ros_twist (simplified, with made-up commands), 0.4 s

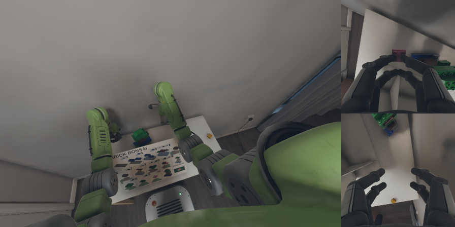R 548 -115 239, 0 0 -100, 98 -21 0, 57, tips 18 -36 146, 18 37 146, -18 36 146, -18 -36 146. L 536 222 170, 1 0 -100, 35 -94 0, 6, tips 18 11 146, 18 -11 147, -18 -6 144, -18 6 144. Base. Camera 104 -21 909, 57 -17 -81, -29 -96 0

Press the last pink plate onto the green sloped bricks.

right_twist: {linear: {x: 0.000, y: 0.000, z: 0.000}, angular: {x: 0.00, y: 0.00, z: 0.00}}
right_gripper: {position: 0.057}
right_thumb: {thumb_x: 0.000, thumb_y: 0.000, thumb_z: 0.000}
right_index: {index_x: 0.000, index_y: 0.000, index_z: 0.000}
right_middle: {middle_x: 0.000, middle_y: 0.000, middle_z: 0.000}
right_ring: {ring_x: 0.000, ring_y: 0.000, ring_z: 0.000}
left_twist: {linear: {x: -0.044, y: -0.216, z: 0.117}, angular: {x: -0.01, y: 0.00, z: 0.05}}
left_gripper: {position: 0.000}
left_thumb: {thumb_x: 0.000, thumb_y: 0.000, thumb_z: 0.000}
left_index: {index_x: 0.000, index_y: -0.002, index_z: 0.003}
left_middle: {middle_x: 0.000, middle_y: -0.004, middle_z: 0.002}
left_ring: {ring_x: 0.000, ring_y: 0.004, ring_z: 0.002}
cmd_vel: {linear: {x: 0.000, y: 0.000}, angular: {z: 0.000}}
